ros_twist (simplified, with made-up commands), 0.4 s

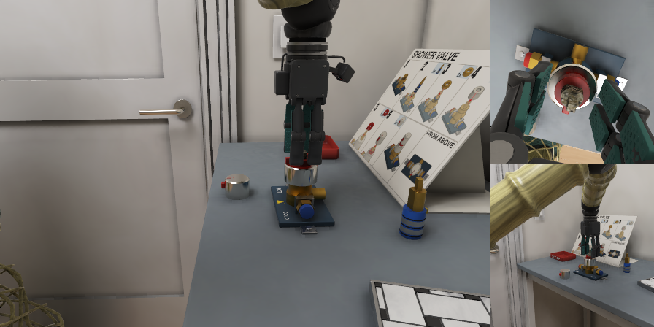R 743 -414 110, 0 1 -100, -38 -92 -1, 54. Base. Camera 429 -877 278, 39 86 -33, 91 -41 -1

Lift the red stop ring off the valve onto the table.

twist: {linear: {x: 0.001, y: 0.001, z: -0.014}, angular: {x: 0.00, y: 0.00, z: 0.00}}
gripper: {position: 0.054}
cmd_vel: {linear: {x: 0.000, y: 0.000}, angular: {z: 0.000}}
